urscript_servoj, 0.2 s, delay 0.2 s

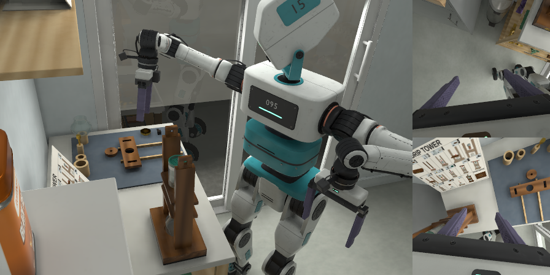R joints 122 65 -94 102 105 -100 -90, 451 -326 372, 20 7 -98, -74 -64 -20, 81. L joints 140 83 -124 124 -76 101 -139, 329 369 267, 0 0 -100, 0 -100 0, 128. Torso joints 386. Base. Camera 1129 647 1042, -60 -58 -54, -72 69 5
servoj([2.1292, 1.1273, -1.6359, 1.7873, 1.8377, -1.7446, -1.5790]) # right
rq_move(93) # right
servoj([2.4522, 1.4460, -2.1574, 2.1645, -1.3236, 1.7541, -2.4312]) # left
rq_move(0) # left
set_torso([0.386])
set_base([0.000, 0.000, 0.0000])

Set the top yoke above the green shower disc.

servoj([2.0448, 1.2526, -1.7584, 1.7940, 1.7320, -1.6652, -1.4399]) # right
servoj([2.4536, 1.4436, -2.1563, 2.1640, -1.3218, 1.7559, -2.4298]) # left
set_torso([0.385])
set_base([0.000, 0.000, 0.0002])
